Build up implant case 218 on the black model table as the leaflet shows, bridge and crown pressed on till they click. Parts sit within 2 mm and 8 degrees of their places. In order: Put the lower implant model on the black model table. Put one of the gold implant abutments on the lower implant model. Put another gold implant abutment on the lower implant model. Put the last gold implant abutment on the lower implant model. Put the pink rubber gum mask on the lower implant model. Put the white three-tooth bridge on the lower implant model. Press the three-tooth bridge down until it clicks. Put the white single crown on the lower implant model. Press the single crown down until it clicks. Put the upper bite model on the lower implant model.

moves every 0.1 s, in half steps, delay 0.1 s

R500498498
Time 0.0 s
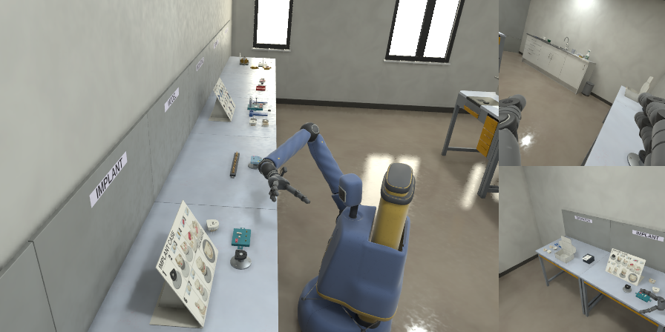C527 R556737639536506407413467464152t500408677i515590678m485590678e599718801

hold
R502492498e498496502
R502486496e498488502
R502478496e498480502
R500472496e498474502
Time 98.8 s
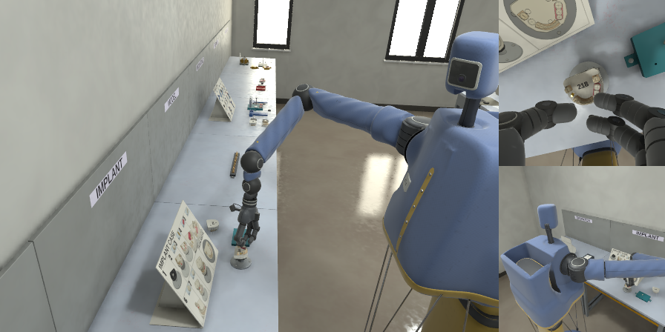C527 R505760582493599485550517585015t500482658i515522665m485517661e568626672

hold
hold
Rt500500501
hold
R501498508502504500500
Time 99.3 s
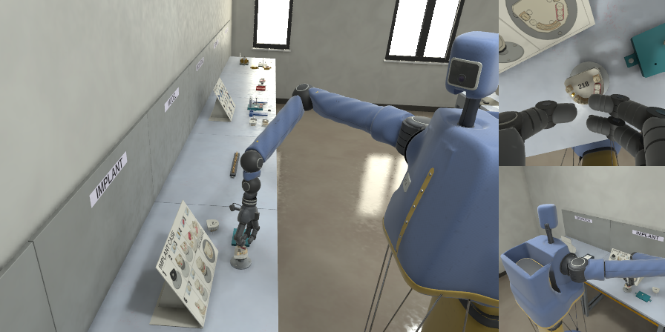C527 R504760582493599485549517585012t500482658i515517660m485517661e568626672

R498498526502512496500
R493500556503524492500
R489500585503536488500
R489502607505546486500e532500523
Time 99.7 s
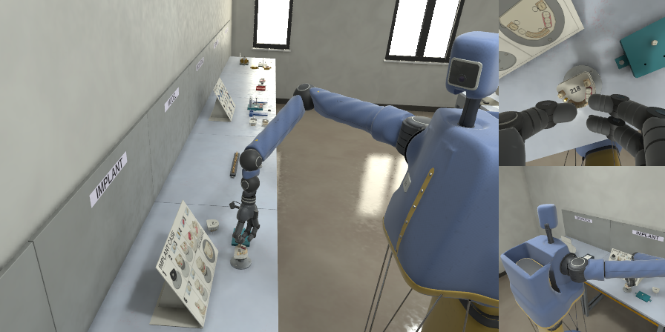C527 R504760588495599486557514581012t500482659i515517660m485517661e570626674

R486504617507552487500e528500520
R487516609509548489500e519504512
R488536593509542491500e506518504
R491550565507530493500e492526495
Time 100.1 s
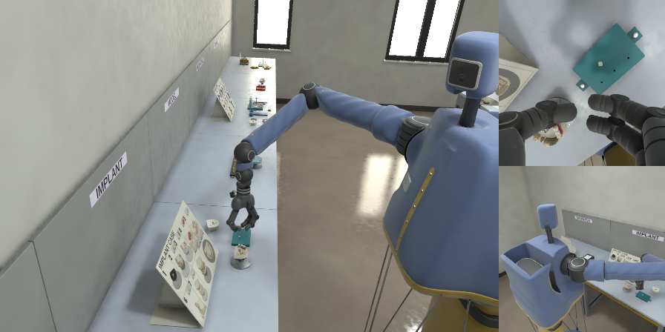C527 R501762611500600491582505557012t500482659i515517660m485517661e576626678

R495560538504518496500e487528491
R499556516504508498500e485528489
R502544504
R504526500
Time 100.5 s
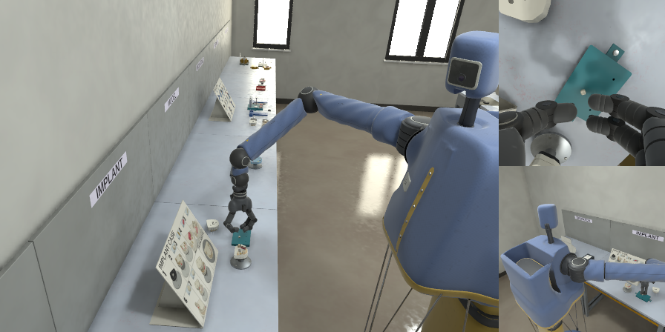C527 R499774621503600493590500544012t500482659i515517660m485517661e574631677

R502508498
R502500498500500502500
hold
hold
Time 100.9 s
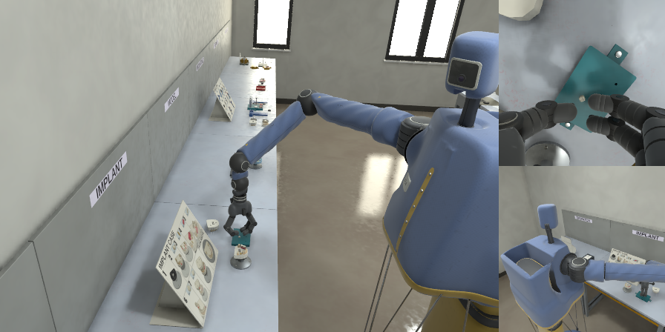C527 R499778622503600494590500544012t500482659i515517660m485517661e574633676

R502508496500502500500
R504520494500504500500
R504524494
R502516498
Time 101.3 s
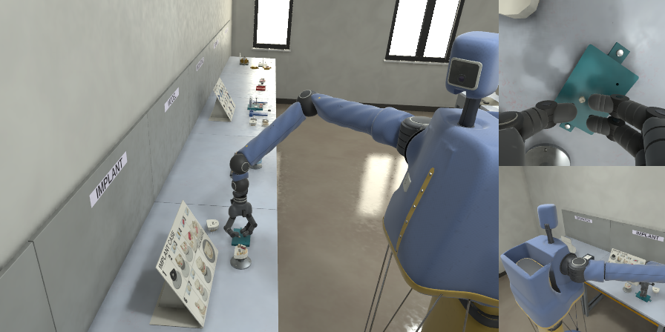C527 R500780621503600494591500542012t500482659i515517660m485517661e574634676

R502508498
hold
hold
hold
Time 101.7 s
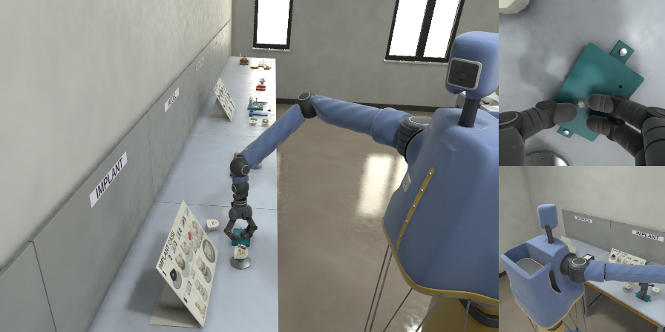C527 R500783621503600494591500542012t500482659i515517660m485517661e573636676

R500496498t500505500i500495500m500494500
hold
Rt500505500i500495500
Rt500504500i500495500m500494499
Rt500504500i500495500m500495499
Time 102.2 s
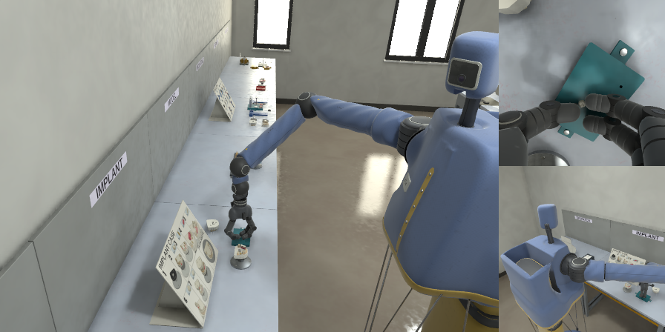C527 R500783621502600494591500542003t500487659i515512660m485512661e573636676

Rt500499500i500499500m500499500
Rt500501498i500498498m500500499
hold
R502494498t500503498i500497498m500498499
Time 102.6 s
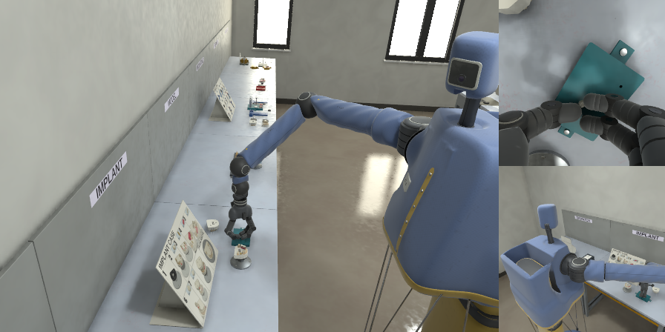C527 R500783621502600494591500542000t500488659i515511661m485509660e573636676

R502490498i500497499
R502484498
R502482498t500502499
R502484498
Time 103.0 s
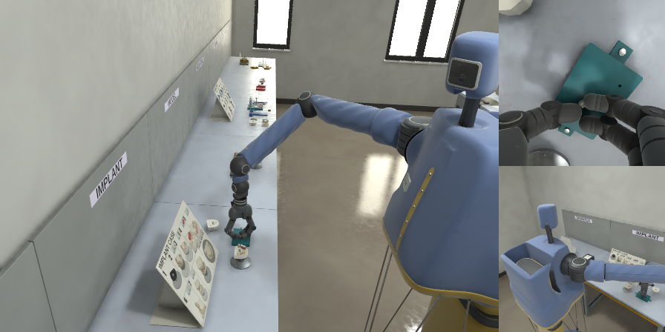C527 R500782621502600494591500542000t500488659i515511661m485507659e574635676

hold
hold
hold
R502478498
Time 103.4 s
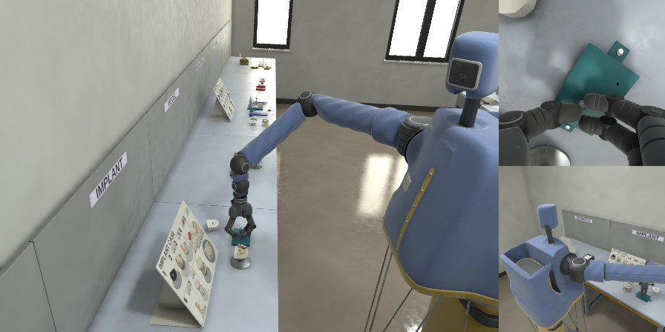C527 R500780621502600494591500542000t500488659i515511661m485507659e574635676

R502458496
R501436492500498500500e507474507
R503428486500496500500e502468504
R505430468502488500500
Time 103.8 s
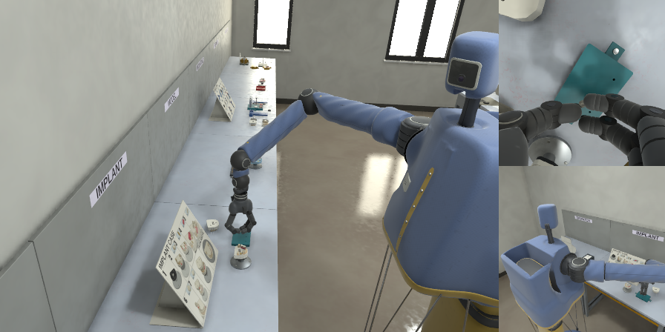C527 R500773621502600494591501543000t500488659i515511661m485507659e576631678

R504442446502482498500
R504464424500474496500
R503480412500470496500
R506494406500466496500e439496459
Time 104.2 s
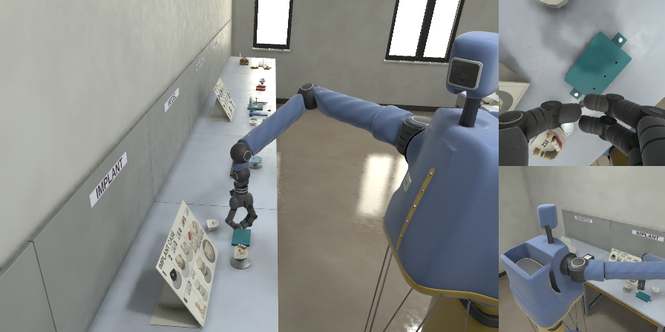C527 R500762611503600495585500553000t500488659i515511661m485507659e572626675

R508496406500466496500e437494455
R508496406500466496500e438500451
R507496408500468498500e442500451
R507500414500470498500
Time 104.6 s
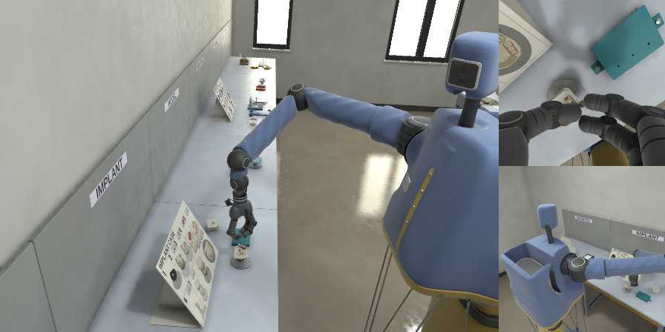C527 R501761592507600496569498572000t500488659i515511661m485507659e560625666

R506500426498474498500
R504508450498482498500
R504514472500490500500
R503510488
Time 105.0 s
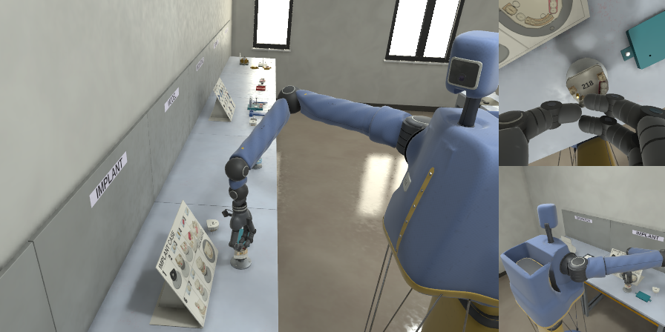C527 R502762577509600497555497584000t500488659i515511661m485507659e550625657

hold
Rt500502500i500496498
R502498498
R502498498
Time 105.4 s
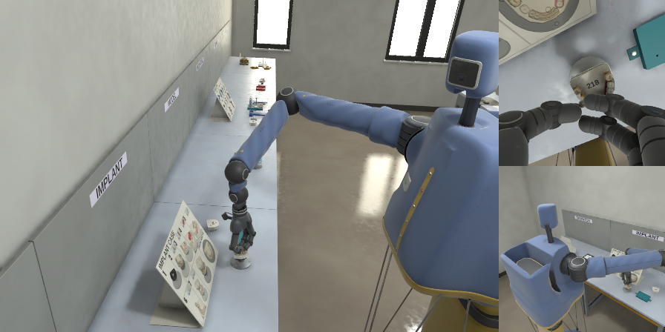C527 R502764576509600498553497584000t500488659i515511661m485507659e549626655

hold
hold
R502498500
hold
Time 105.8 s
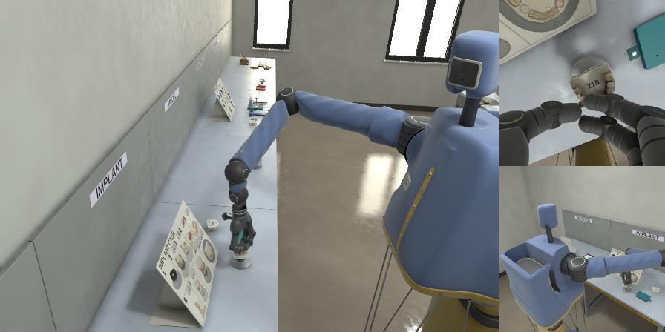C527 R502764576509600498554497584000t500488660i515511661m485507659e549626655

hold
hold
R502504496500498500500
R502512496498496500500
R502514498498496500500
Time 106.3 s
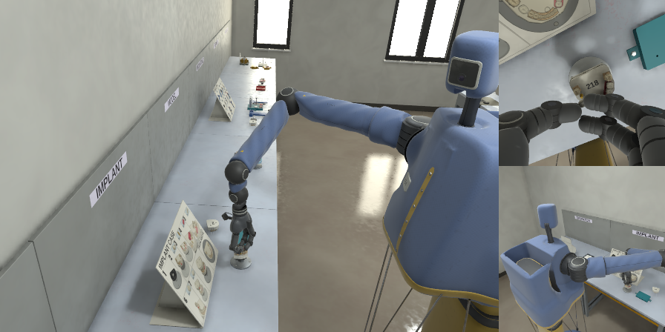C527 R502764576509600498553497585000t500488660i515511661m485507659e549626655

R502512498
R502506498500498500500
hold
hold
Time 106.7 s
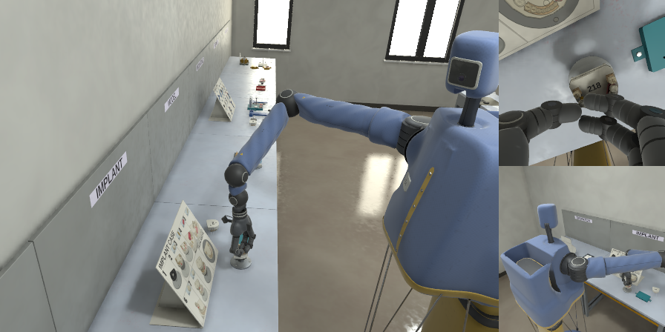C527 R503768576509600497551498586000t500488660i515511661m485507659e549628655

hold
hold
hold
R500498498
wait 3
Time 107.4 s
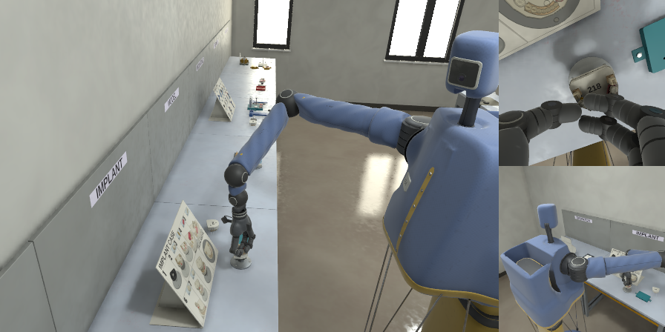C527 R503768576509600497551498586000t500488660i515511661m485507659e549628655

R502500498
R502502498
R502502498
hold
hold
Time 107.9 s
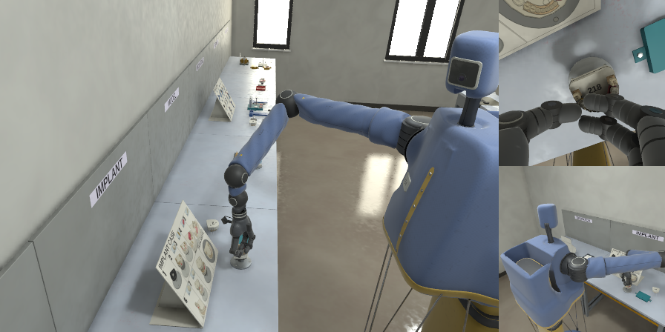C527 R503768576509600497551498586000t500488660i515511661m485507659e549629655

hold
Rt500501499i500498499
Rt500500499i500499500
Rt500498500i500502500m500502500
Rt500497500i500503500m500503500
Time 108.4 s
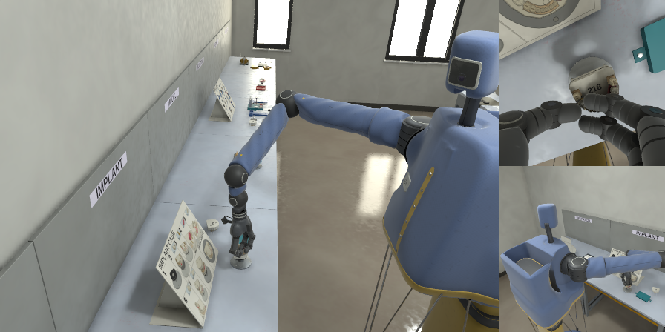C527 R503768576509600497551498586000t500488659i515511661m485507659e549629655

Rt500495500i500505500m500505500
Rt500495500i500505500m500508501
hold
hold
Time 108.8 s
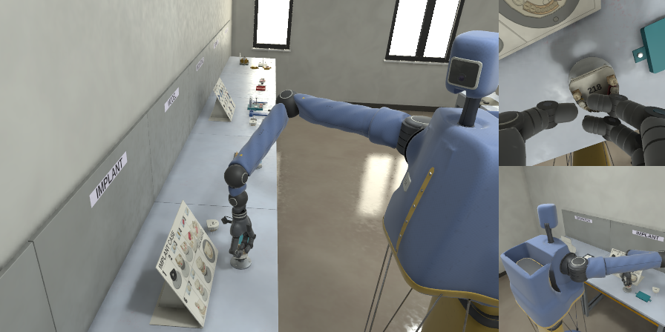C527 R503768576509600497551498586009t500483659i515516661m485513659e549629655

Rt500500499i500500499
Rm500501500
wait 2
R502494498
R502488498
R500482498
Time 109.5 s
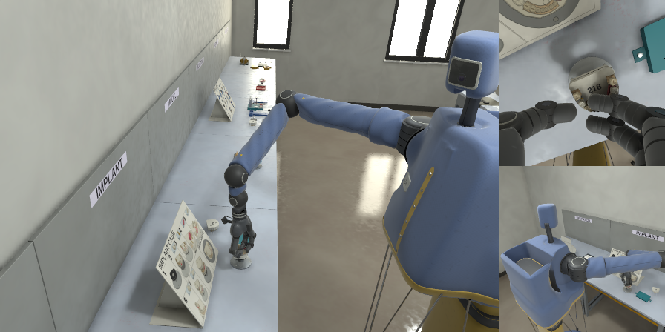C527 R503768576509600497551498586012t500482658i515516660m485516660e549629655

R500478498
R502480496
hold
R502496498
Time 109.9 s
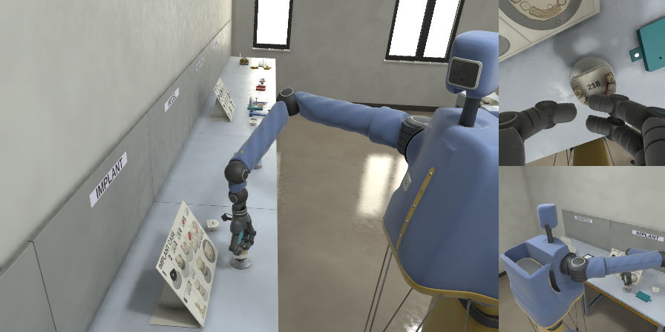C527 R503765576509600497551498586012t500482658i515516660m485516660e549627656

hold
hold
R504498496498492502500
R507496493496480506500e505492508
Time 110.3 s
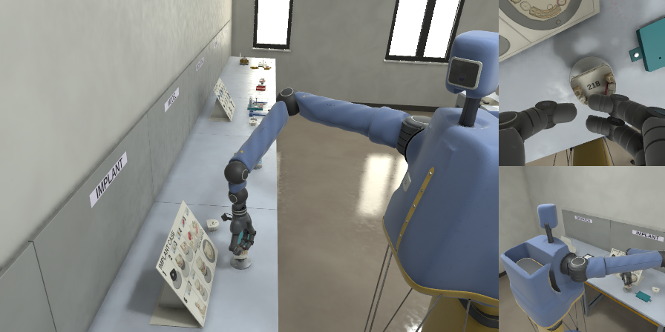C527 R502765576509600497551498586012t500482658i515516660m485516660e549627656

R509496491493464509500
R509496487491454511500
R509496489491454511500
R507498491493460509500
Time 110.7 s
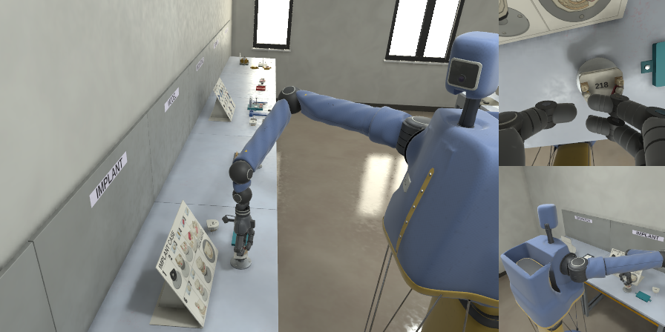C527 R504765574504600493526505596012t500482658i515516660m485516660e551625658

R505504492495474508500
R504510494498486504500
R502510496
R502506498
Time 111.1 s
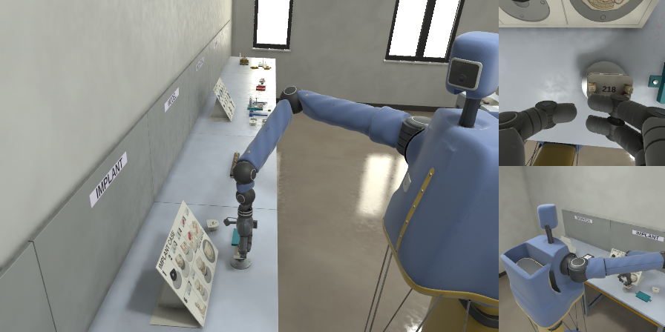C527 R504766573501600491509509599012t500482658i515516660m485516660e553626660

R502504500
R502504500
R502504500500504500500i500501501
R502506498500506500500
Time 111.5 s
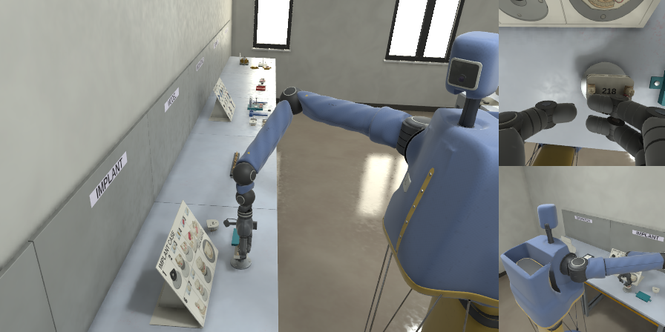C527 R504767573501600491509509599011t500482658i515516659m485516660e553627660

R502508498500510500500
R502510496500512500500
R500512496500512500500i500503503
R500514496500510500500i500504505
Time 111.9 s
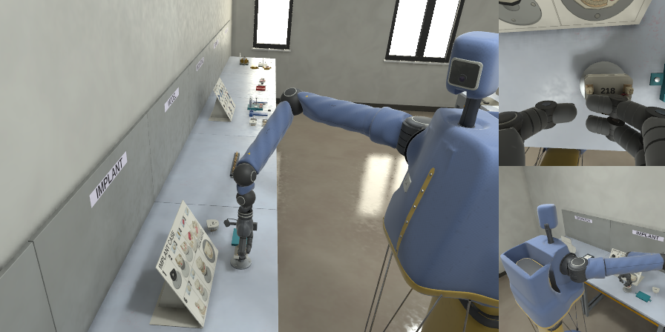C527 R504768573500600492516508598010t500482658i515514656m485516660e553628660

R500516496500510500500i500505506
R500516494498510498500i500506508
R502516494498508498500i500507509
Ri500507510
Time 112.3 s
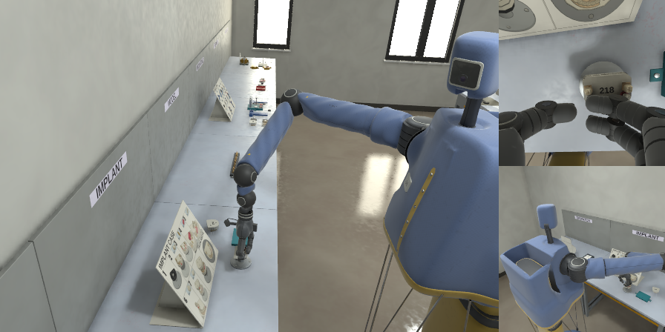C527 R504769573499600492523508597010t500482658i515514655m485516660e553629660

Ri500508511
Ri500509512
R504510494i500510512
R502506494i500511512
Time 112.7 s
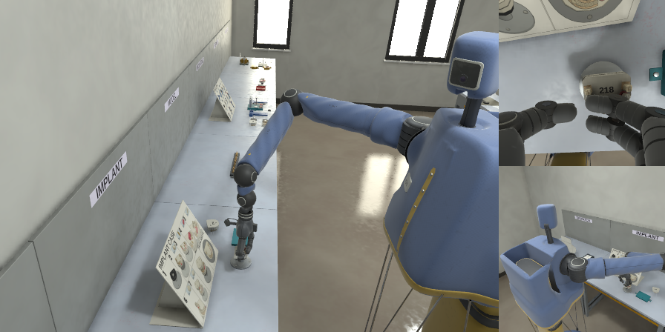C527 R504768573498600493524508597010t500482658i515513656m485516660e553629660

R502502494i500512512
R504498494i500512511
R504494496e502494502
R504488496
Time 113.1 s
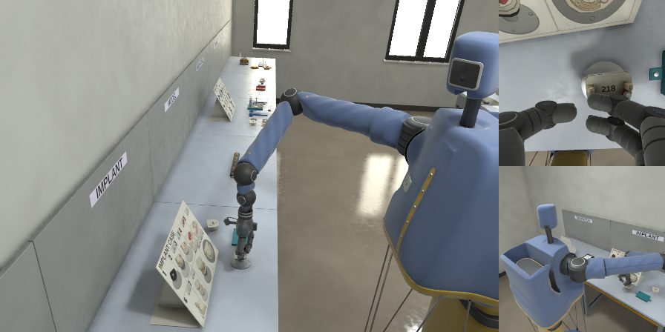C527 R503767572499600492524508597012t500482658i515516663m485516660e553628660

R504472498i500510505
R504456498
R502452498i500498496
R504462498i500492493
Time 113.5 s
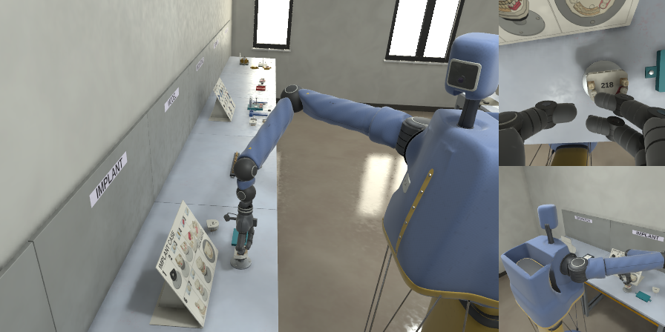C527 R503761572499600491524509597016t500482658i515526668m485516660e554625661

R502480498i500492493
Ri500495495
hold
Ri500499499
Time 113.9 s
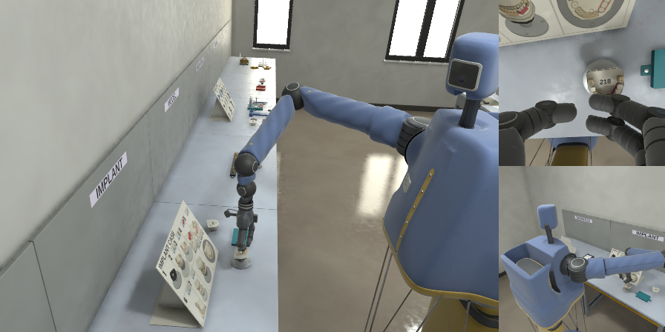C527 R504757572500600491524509597012t500482658i515517661m485516660e555622661

R502496496
Rt500491509i500508508m500509508
Rt500471519i500531519m500531519
Rt500448521i500550520m500551520
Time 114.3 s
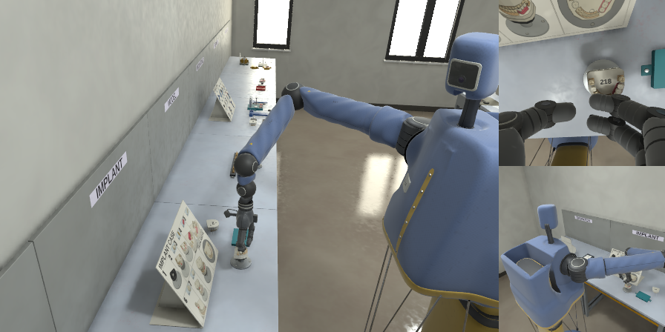C527 R504757572500600491524509597014t500481660i515518662m485518661e555622661

Rt500441511i500558511m500559511
Rt500454500i500541501
Rt500475496
Rt500489497i500513497m500512497
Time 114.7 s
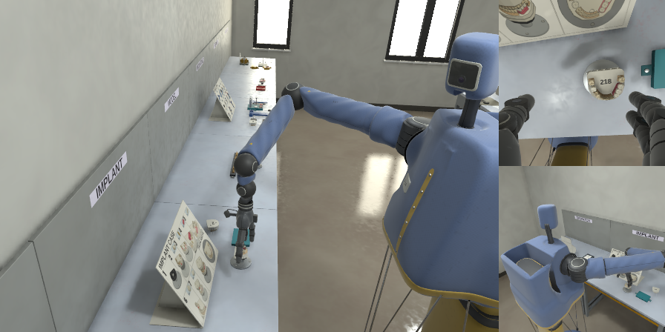C527 R504757572500600491524509597144t500415679i515581680m485581681e555622661

Rt500494498
hold
R502496502500502500500t500505499i500495499m500496499
R499492510500510500500t500512500i500488500m500489500
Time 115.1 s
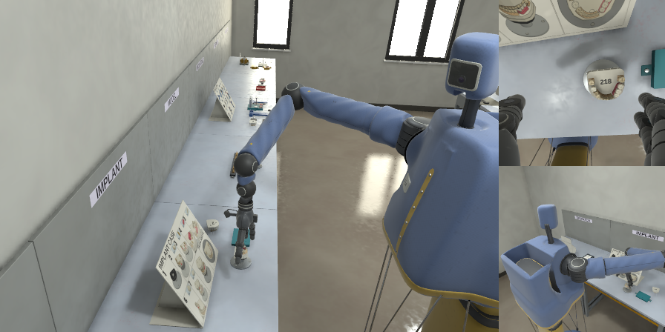C527 R504757572500600491524509597152t500407676i515591678m485590678e555622661

R498488524500522502500t500513500i500489500m500489500
R496490544500542504500t500511500i500489500m500489500
R495494562498556504500t500508500i500489500m500490500e553508544
R494498572498564504500t500506500i500489500m500490500e558510547
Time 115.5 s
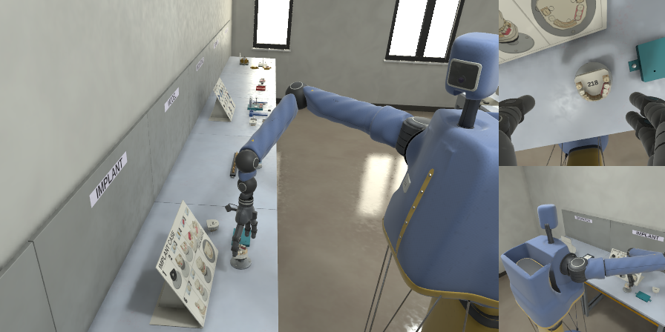C527 R503756579496600491544509589130t500423677i515576678m485575679e560622666

R492498574496568504500t500506500i500489500m500490500e562512549
R492500574496570506500t500506500i500489500m500490500e565518545
R488494573494568505500t500507500i500489500m500490500e563510543
R488502569492568505500t500508500i500489500m500489500
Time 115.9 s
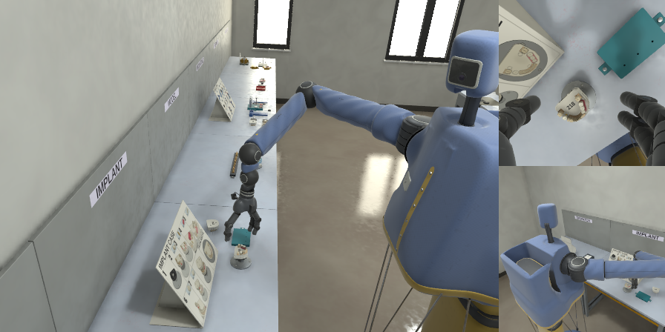C527 R500756595489599491581514557110t500430677i515562678m485563679e572624675

R480494569492568505500t500508500i500496500m500491500
R479496566490568505500t500509500i500496500m500496500
R475496564488566505500t500509500m500497500
R471498562488566505500t500499500i500497500e540512521
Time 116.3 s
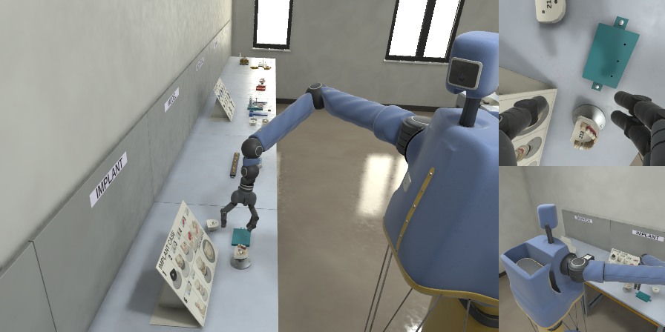C527 R495756610482598491598519511092t500440677i515555678m485554679e584627683

R465496559488566505500t500508500i500489499m500489499e533510517
R459496557486566505500t500502500i500499500m500499500e525512512
R457498555484566505500t500502500i500499500m500500499e521514510
R454498552481566507500t500500499i500505500m500505500e517514507
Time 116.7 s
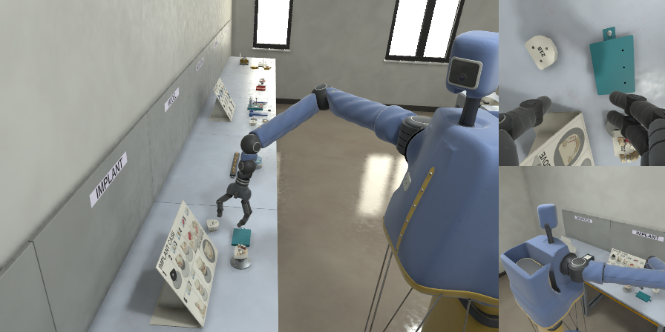C527 R487756623475596491591520463081t500445677i515549678m485549678e591629686

R448494550481566507500
R448496550479566506500t500501500
R448498548477564506500
R446500548477564506500
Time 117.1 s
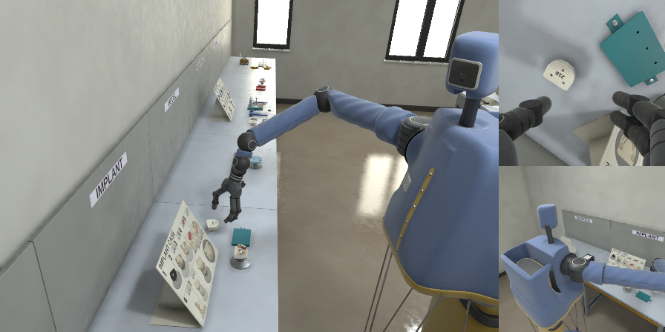C527 R476756634467594491562514423085t500445676i515553678m485553678e593632687

R448506544478560504500
R459524537482548505500e489522493
R472538526488534503500
R485538513494518503500
